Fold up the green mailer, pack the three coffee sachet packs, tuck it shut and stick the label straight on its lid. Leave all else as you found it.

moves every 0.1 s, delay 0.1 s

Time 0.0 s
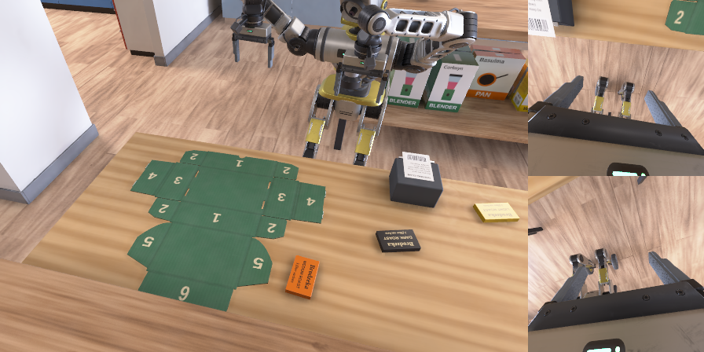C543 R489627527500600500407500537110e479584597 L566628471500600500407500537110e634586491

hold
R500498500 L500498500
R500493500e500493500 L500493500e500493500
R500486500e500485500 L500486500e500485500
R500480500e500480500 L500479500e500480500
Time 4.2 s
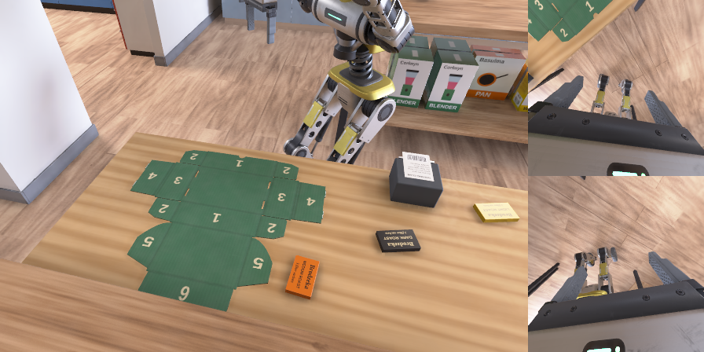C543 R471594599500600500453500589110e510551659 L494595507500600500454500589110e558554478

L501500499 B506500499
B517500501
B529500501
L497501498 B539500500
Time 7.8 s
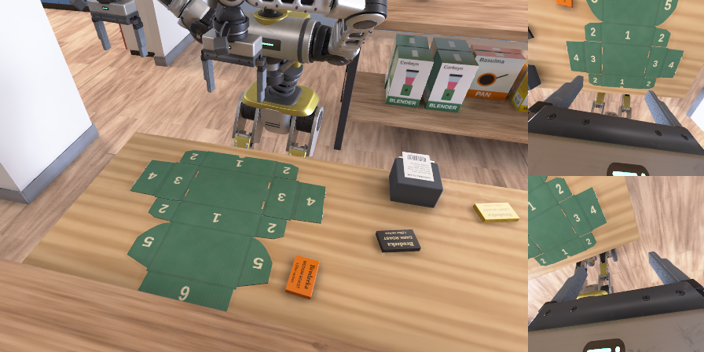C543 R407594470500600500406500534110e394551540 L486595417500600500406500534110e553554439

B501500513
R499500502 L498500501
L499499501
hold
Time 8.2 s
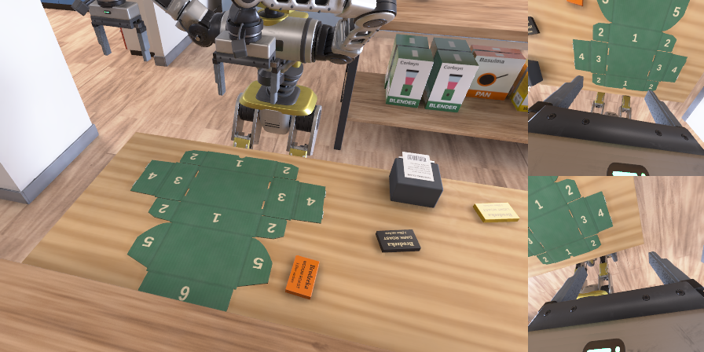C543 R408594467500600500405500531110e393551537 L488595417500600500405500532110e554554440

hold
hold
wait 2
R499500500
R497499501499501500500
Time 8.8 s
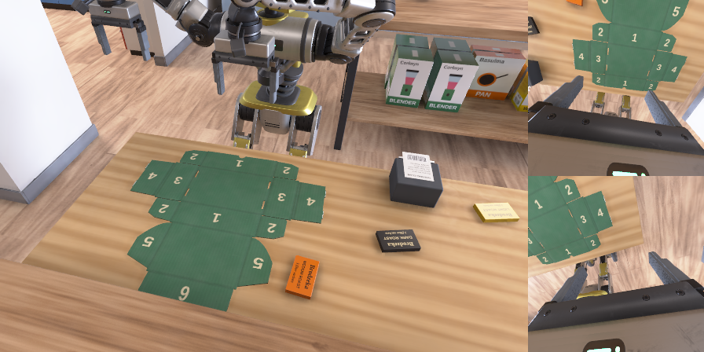C543 R408594467500600500405500532110e393551537 L488595416500600500405500532110e554554440

R494498502498503499500
R490498503497505498500
R487498504496506498500e497505512
R484498506496507498500e497506515
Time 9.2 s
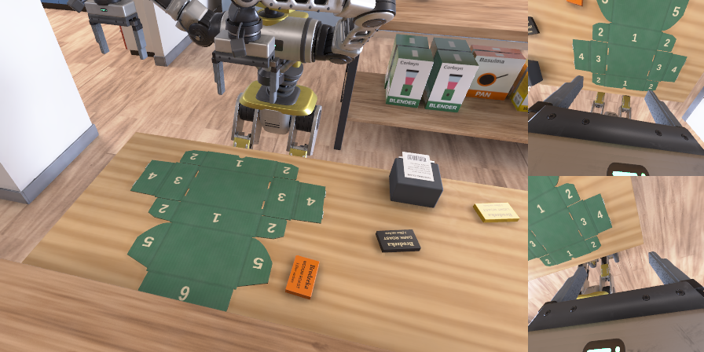C543 R403593469502600496407504538110e392553541 L488595416500600500405500532110e554554440

R482497507495509497500e496509517
R480498507494510496500e494512518
R478500508493510495500e493515519
R477502509493511495500e492519520
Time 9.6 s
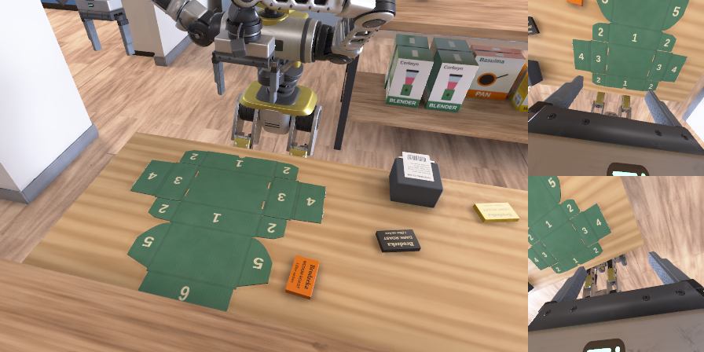C543 R395593472507599486414513550110e389559549 L488595416500600500405500532110e555553440

R477504508493511494500e492522519
R478506507493511492500e492524517
R479508506492511491500e492527516
R480511504492510491500e491530513
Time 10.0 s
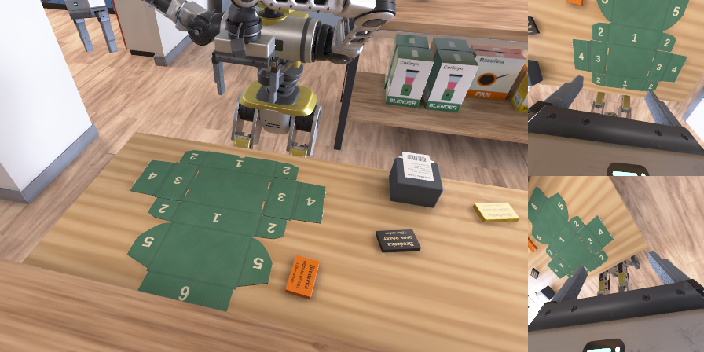C543 R386595475514596474425527560110e386570557 L488595416500600500405500532110e554554440

R483514501493509490500e490532508
R486516497493508489500e490533503
R490518492493507489500e491534500
R495519487494505489500e491534494
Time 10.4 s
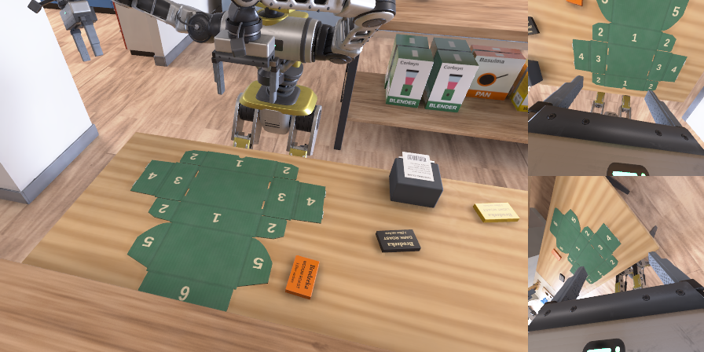C543 R379602474526588459441547565110e382585559 L488595416500600500405500532110e554554440

R500519481495503490500e490533487
R505519476496501490500e491532481
R510520471497499491500e492530475
R516523466498496492500e493527469 Le501498500
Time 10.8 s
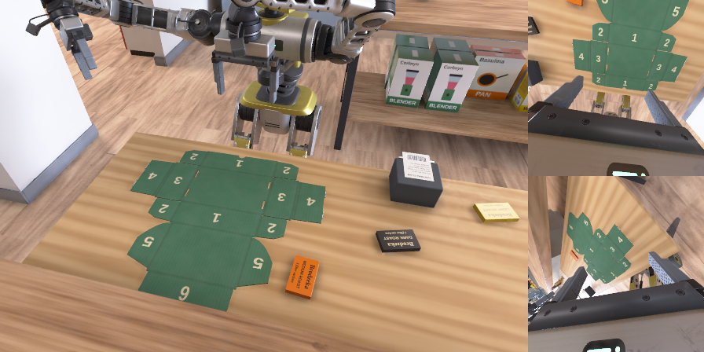C543 R380611464538580454450560562110e378599551 L488595416500600500405500532110e555553440

R522524463500493494500e494520465
R526525463502491497500e497517463
R528526465503490499500e499512463
R530528468504489501500e501506463
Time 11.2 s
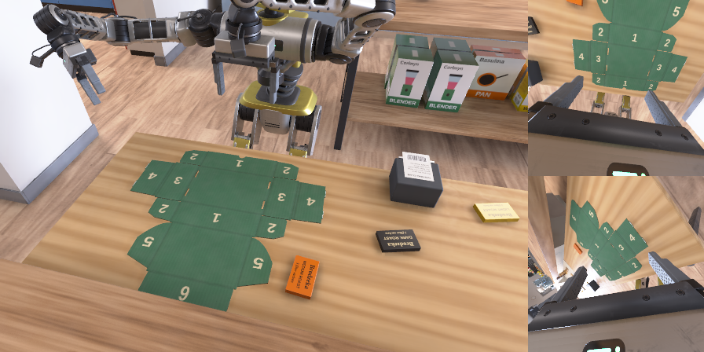C543 R390620450548578460447562558110e376607535 L488595416500600500405500532110e555553440

R530527471505488503500e502500463
R530525474505488505500e504498464
R529523477504488507500e506497464
R527522480504488509500e507492467
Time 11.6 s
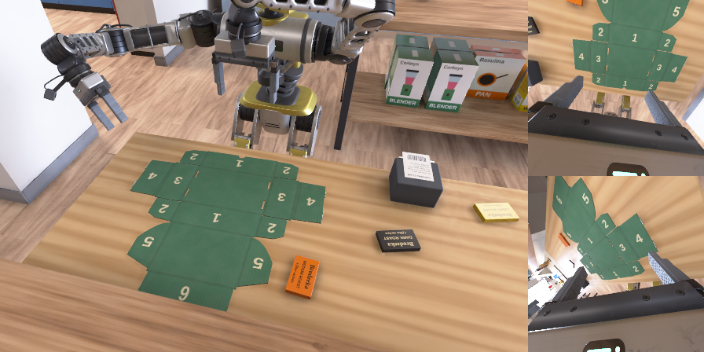C543 R403632437549583474434555551110e378607518 L488595416500600500405500532110e554553440

R523520482504489510500e508489468
R520516484504489511500e509485470
R516514487504490512500e510485472
R512512489503491513500e511484476 Le499499500
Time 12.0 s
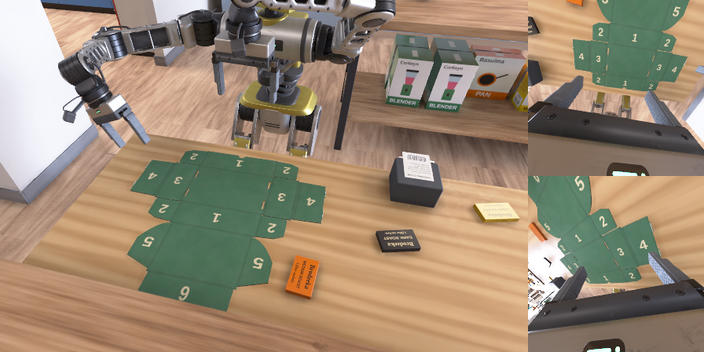C543 R413640429539591488418540541110e381601505 L488595416500600500405500532110e554553440

R508511490503491513500e511483479
R505508491502492512500e511484480
R502506492502494511500e510484485
R500504493501495511500e510484486
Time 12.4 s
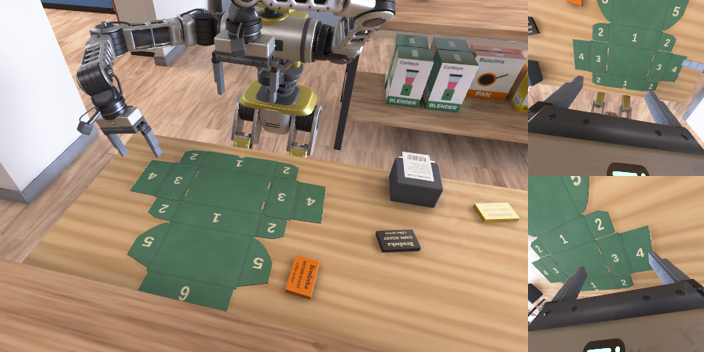C543 R416645425520598497407520531110e386593496 L488595416500600500405500532110e554553440

R498502494501495510500e509486489
R497501496501496509500e508487491
R496501496501497508500e507490493
R497500497501497507500e507492492
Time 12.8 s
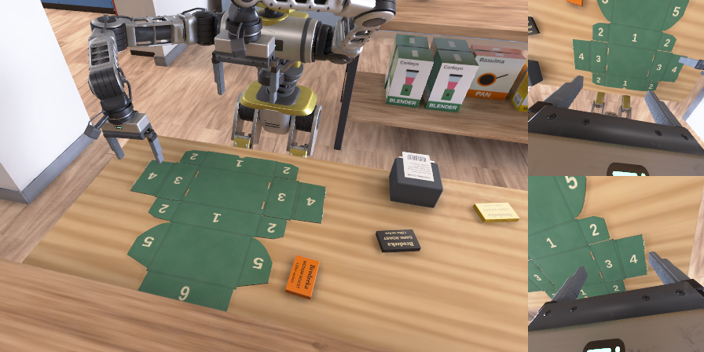C543 R415645423507600499404507525110e390588492 L488595416500600500405500532110e554553440

R497499498501498505500
R498500498500499503500
R499500499
hold
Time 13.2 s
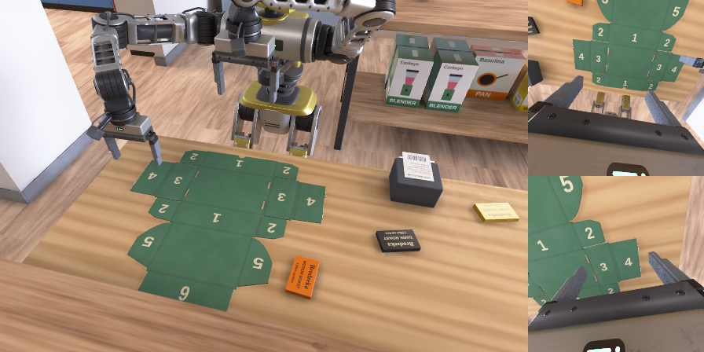C543 R414645422500600500403500523110e391587490 L488595416500600500405500532110e554553440

hold
R499514490500500501460 L509517493500499500473
R497528481500500501460 L517534485500499500460
R499536479501500500460 L522542480500499500461
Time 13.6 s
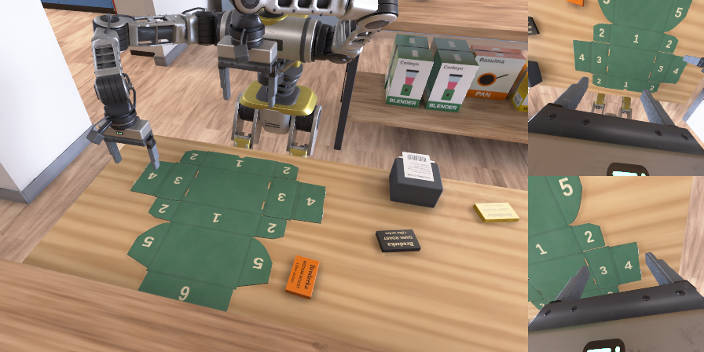C543 R413653416500600500403500523070e393589487 L493605412500600500405500531056e558557438

R499537484500500500460 L521541481500498500460
R500534490499500500460 L521540483500498500471
R501528493499500500462 L522541482500499500471e517517493
R500516496 L522541481500499500500
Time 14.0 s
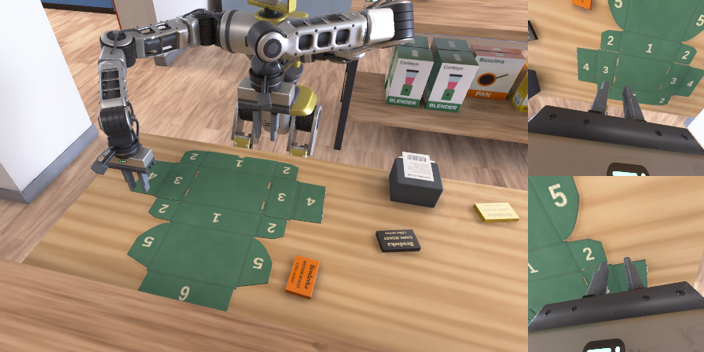C543 R413666412500600500403500523000e397597481 L501621405500600500404500529000e567565434

R500506499 L521541482500498500500
R500500500 L521541482
L521541482500499500500
L521540482500498500500
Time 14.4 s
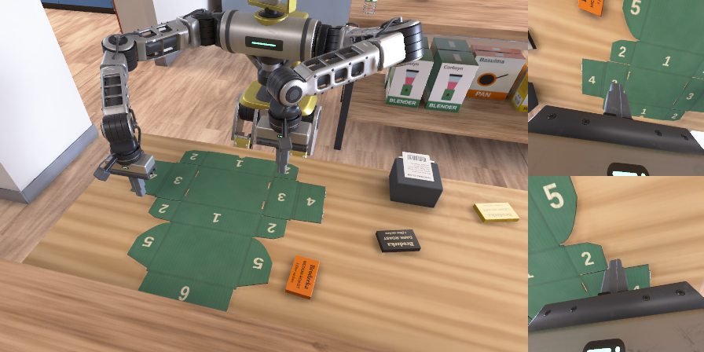C543 R413667412500600500403500523000e398598481 L511641396500600500403500526000e573574431

L521541482e507517496
L517543484500499500500
L512543486500498500500
L505539490
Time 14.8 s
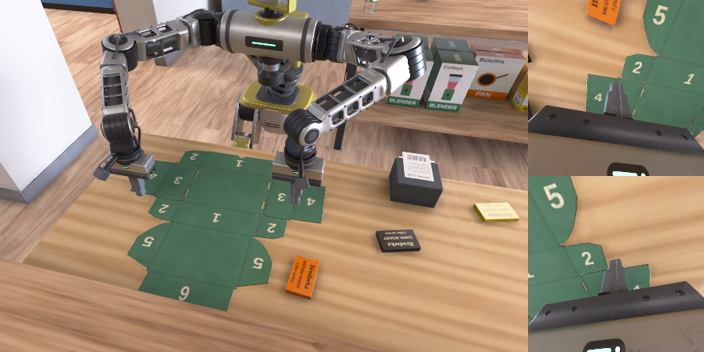C543 R413667412500600500403500523000e397598481 L518660389500600501403500523000e574583429

L500531494499499500500
L498519497
L499509499
hold
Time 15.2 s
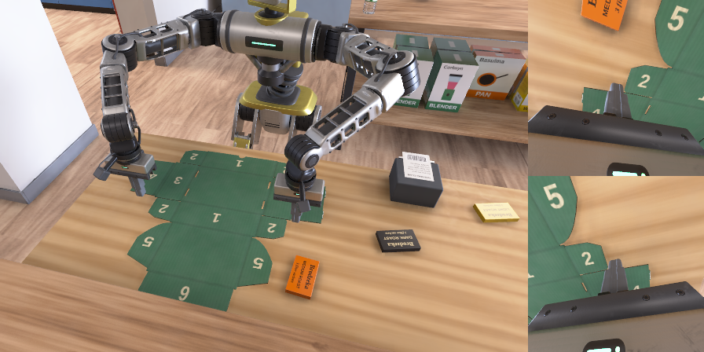C543 R413667412500600500403500523000e397598481 L517667388500600500403500523000e573588427

hold
hold
R503512499e504502495 L497512500
R505523499 L494523500
R504526499 L495526501
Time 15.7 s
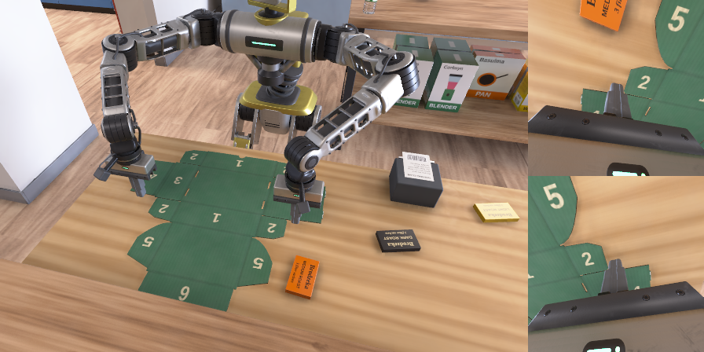C543 R414670412500600500403500523000e399599480 L516671388500600500403500523000e571590427

R502521500 L498520501
R501513500 L500513500
R500506500 L500506500
L500506500
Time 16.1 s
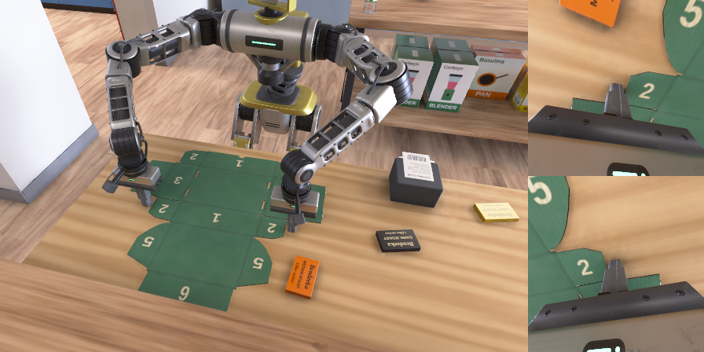C543 R415677412500600499403500523000e400602479 L516677388500600500403500523000e569593426

hold
hold
R500503500 L499504500
R502501499 L498501500
R506500499 L494501501
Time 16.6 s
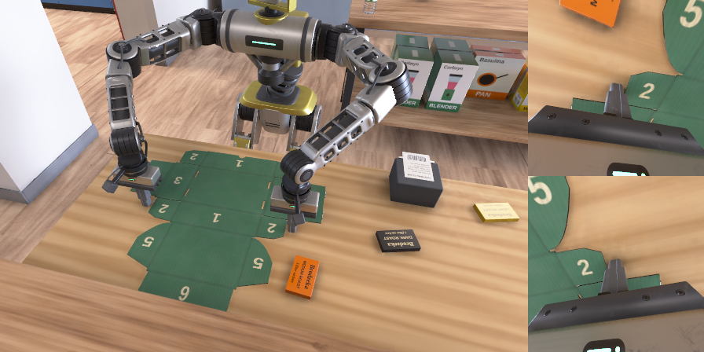C543 R415677411500600500403500523000e400602479 L515677388500600500403500523000e569593426

R510499498 L490500502
R508494498 L491495502
R504488498 L495488502
R506482498 L494482502
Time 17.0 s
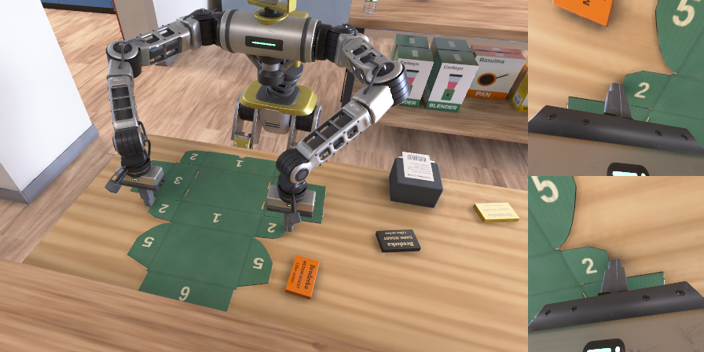C543 R417675411499600500403499523000e400601478 L513675389501600500403501523000e568592426

R509480498500499499500 L492480502
R512480498 L489480502e496489501
R512483498 L488482503e495489501
R501492500500500497500 L499491501501500503500e505494502
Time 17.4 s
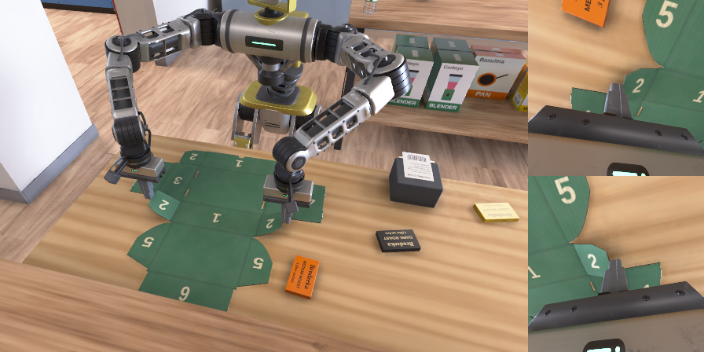C543 R420666410499600500403499523000e401597478 L510666389500600500403500523000e567587426

R489502502499500495500 L511502498501500506500
R485515503498500491500 L515515496502500509500
R491523502497500487500 L509523498503500513500
R500522500496500484500 L499521500504500516500
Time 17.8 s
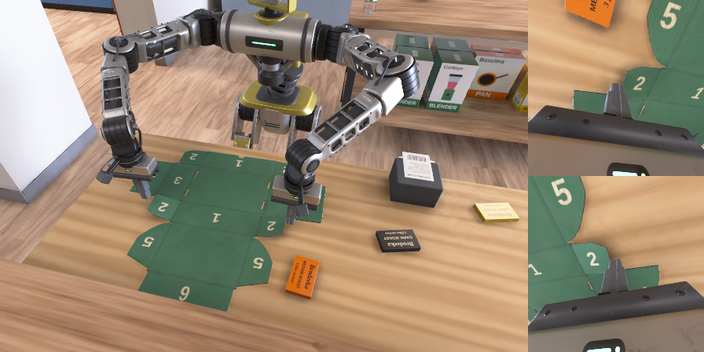C543 R415672411512599498403512523000e397602482 L515672388487599503403487522000e575592427

R509512498496500483500 L491512502504500517500
R510500498496500485500 L490500502503500515500
R508492498497500488500 L492492501502500512500
R513489497498500490500 L488489503502500510500
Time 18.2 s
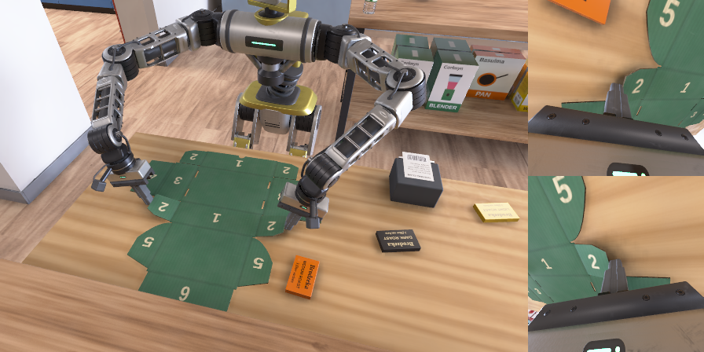C543 R418673411535593492409536522000e394607485 L512673389465593508409464521000e582598429

R518489496498500492500 L483489504502500508500
R524490495499499494500 L477489506501501505500
R526491495 L474490506
R527489494500500500500 L473489506500500501500
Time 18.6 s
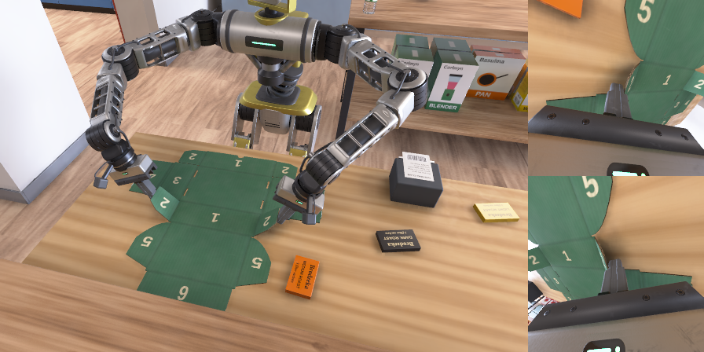C543 R428668409541591491412542521000e395607485 L503668391459591509412458521000e580598429

R530491493500500502500 L470491507500500499500
R531498493502500508500e516488483 L469498507498500492500e468486492
R529504493503500514500 L471504507497500485500
R524510495504500518500 L476510505496500482500
